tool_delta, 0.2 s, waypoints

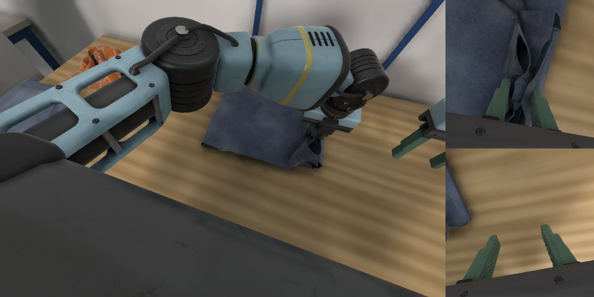R 392 321 182, 0 100 0, 94 0 -33, 59. L 257 419 309, 7 99 12, 94 -2 -34, 28. Base. Head 20 58. Camera 1274, 0 85 53, 100 0 0

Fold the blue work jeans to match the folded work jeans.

R500500500 L500515493497499500540 B500500500 E499499
